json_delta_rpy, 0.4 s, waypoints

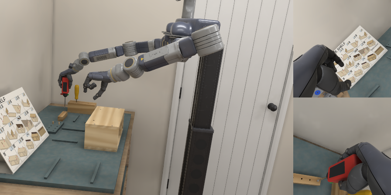R 732 -327 229, 5 -5 -100, 96 -28 6, 35, tips 1 21 123, 23 67 126, 6 74 127, -13 65 122, -28 63 109. L 436 313 372, 40 -12 -91, -86 30 -42, 22, tips 15 -21 124, 15 -73 125, 7 -43 74, -10 -40 66, -21 -39 59. Base. Camera 209 1471 678, -1 -97 -25, -99 -2 10

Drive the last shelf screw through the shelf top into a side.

{"right": {"position": {"x": 0.2, "y": -0.3, "z": -9.6}, "rotation": {"roll": -0.1, "pitch": 0.6, "yaw": 0.0}, "grip": 0.21, "thumb": {"thumb_x": 6.4, "thumb_y": 19.5, "thumb_z": -3.3}, "index": {"index_x": -1.9, "index_y": -13.1, "index_z": -3.8}, "middle": {"middle_x": -0.4, "middle_y": -10.7, "middle_z": -3.0}, "ring": {"ring_x": -0.1, "ring_y": -0.3, "ring_z": -0.3}, "little": {"little_x": 0.1, "little_y": 0.0, "little_z": 0.0}}, "left": {"position": {"x": -0.7, "y": 0.2, "z": 0.2}, "rotation": {"roll": 0.0, "pitch": -0.1, "yaw": 0.0}, "thumb": {"thumb_x": 0.1, "thumb_y": 0.3, "thumb_z": -0.1}, "index": {"index_x": -0.1, "index_y": -0.3, "index_z": -0.1}, "middle": {"middle_x": 0.0, "middle_y": 0.0, "middle_z": 0.1}, "ring": {"ring_x": -0.1, "ring_y": 0.0, "ring_z": 0.0}, "little": {"little_x": 0.2, "little_y": 0.0, "little_z": 0.1}}, "base": {"forward": 0.0, "left": -0.1, "turn_left": 0.0}}
